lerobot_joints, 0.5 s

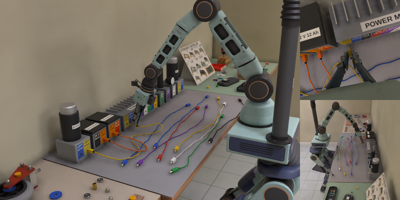R joints -11 30 -4 114 -2 14 8, 578 59 56, 38 1 -92, 1 -100 0, 12. Torso joints 307. Base. Camera -226 1261 661, 48 -81 -33, -86 -50 -3
{"j1.pos": -10.9, "j2.pos": 30.1, "j3.pos": -4.3, "j4.pos": 113.7, "j5.pos": -1.7, "j6.pos": 13.9, "j7.pos": 8.4, "grip.pos": 9, "t1.pos": 307.4, "forward.pos": 0.0, "left.pos": 0.0, "turn_left.pos": 0.0}

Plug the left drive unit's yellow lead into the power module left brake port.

{"j1.pos": -11.1, "j2.pos": 31.2, "j3.pos": -4.3, "j4.pos": 111.5, "j5.pos": -1.6, "j6.pos": 15.1, "j7.pos": 8.6, "grip.pos": 0, "t1.pos": 307.4, "forward.pos": 0.0, "left.pos": 0.0, "turn_left.pos": 0.0}
